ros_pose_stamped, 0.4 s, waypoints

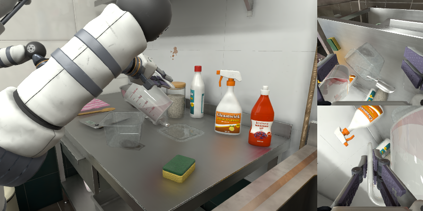R 565 -191 251, 89 -23 -39, -16 66 -74, 9. L 397 129 168, 8 -56 -82, 34 79 -51, 120. Camera -94 -567 373, 82 51 -27, 52 -85 -2
right_pose: {position: {x: 0.5647, y: -0.1908, z: 0.2509}, orientation: {x: -0.279, y: 0.786, z: -0.307, w: 0.458}}
right_gripper: {position: 0.0089}
left_pose: {position: {x: 0.3969, y: 0.1288, z: 0.1679}, orientation: {x: 0.153, y: 0.942, z: -0.284, w: 0.089}}
left_gripper: {position: 0.1200}

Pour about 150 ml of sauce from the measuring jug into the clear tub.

right_pose: {position: {x: 0.5645, y: -0.1884, z: 0.2525}, orientation: {x: -0.279, y: 0.786, z: -0.303, w: 0.461}}
right_gripper: {position: 0.0000}
left_pose: {position: {x: 0.3969, y: 0.1281, z: 0.1679}, orientation: {x: 0.153, y: 0.942, z: -0.284, w: 0.089}}
